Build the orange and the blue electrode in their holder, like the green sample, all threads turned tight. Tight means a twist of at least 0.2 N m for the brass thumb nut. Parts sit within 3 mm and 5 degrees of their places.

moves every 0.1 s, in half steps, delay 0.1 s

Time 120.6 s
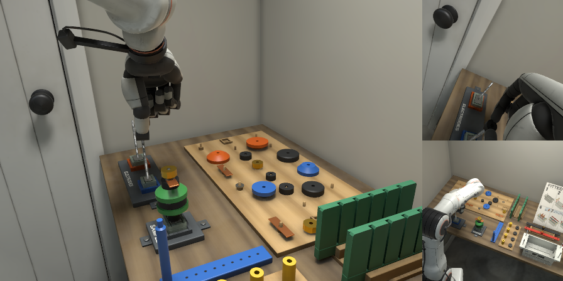C522 R463565414495600498487501599005t525548654i526585656m509564589r486561580l469560572e388461345

R499504497
R499504497
R498504499
R498502499
hold
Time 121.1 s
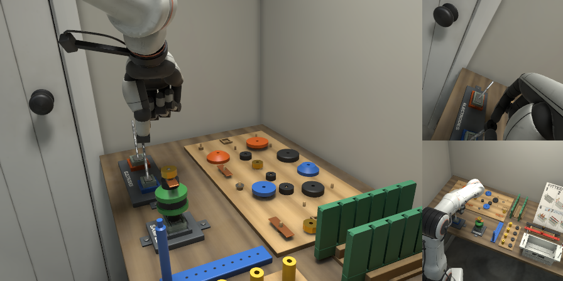C522 R463566414495600498487501599005t525548654i526585656m509564589r486561580l469560572e388461345

R500500500
hold
hold
R499516497
R499534497
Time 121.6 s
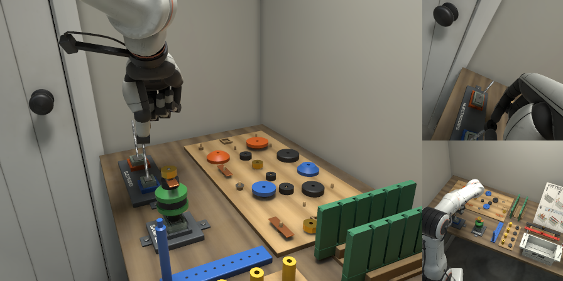C522 R463566414495600498487501599005t525548654i526585656m509564589r486561580l469560572e389461345

R498550499
R500556500
R500556500
R498554499
R498544499
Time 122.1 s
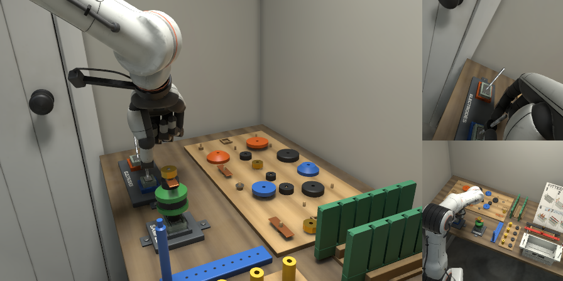C522 R463581414494600498487501599005t525548654i526585656m509564589r486561580l469560572e395463348

R498536499
R498526499
R500518500
hold
R499502497
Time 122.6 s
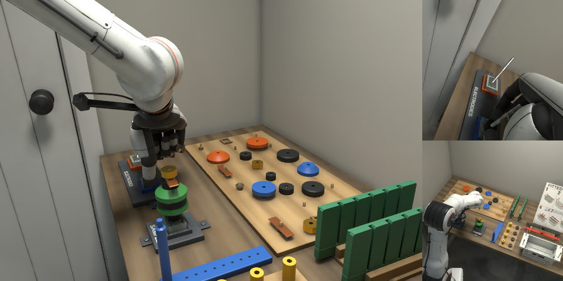C522 R463589414494600498487501599005t525547654i526584656m509564589r486561580l469560572e399464350

hold
hold
R498498499
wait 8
Rt500503499i500498499
R500502500t500499500i500500501
Ri500501500r501500500l499500500
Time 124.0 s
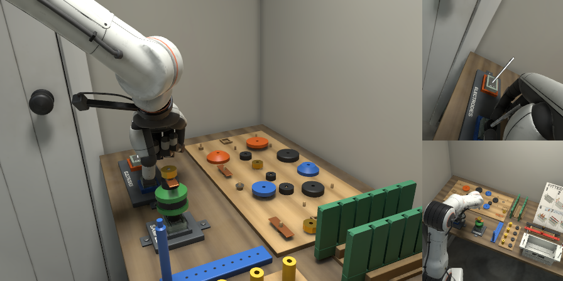C522 R463589414495600498487501599006t525547654i525585656m509564589r486561580l469560572e399464349

Rt500498500i500502500
Rt500498500i500502499
Rt500497500i500503500
Rt500497500i499503500r499500500l501500500
Rt500498500i499503500m500498506r499499502l501500502
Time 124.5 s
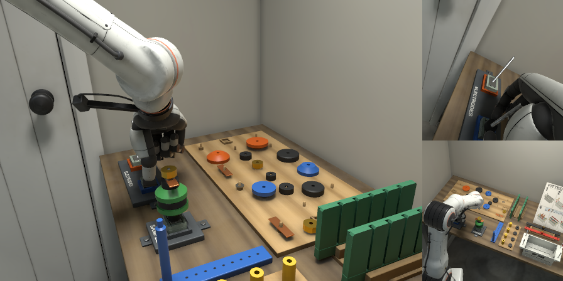C522 R463589414495600498487501599011t525544654i525588656m509564589r487561580l468559572e399464350

Rm500497510r499497509l502496505
Rm500497511r500499507l502497509
Rt499500500m500500509r500499504l501499505
Rm500501506r500500503l500500504
hold
